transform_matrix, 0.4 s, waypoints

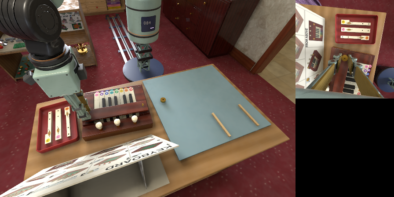R 887 -536 873, 0 0 -100, -100 4 0, 27. Camera 1246 -414 1332, -58 23 -78, 33 94 2
matrix: -0.045 -0.999 0.002 0.887 -0.999 0.045 -0.001 -0.536 0.001 -0.002 -1.000 0.873; gripper: 0.027

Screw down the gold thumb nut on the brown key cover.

matrix: -0.651 -0.759 0.000 0.887 -0.759 0.651 -0.001 -0.536 0.000 -0.001 -1.000 0.873; gripper: 0.017
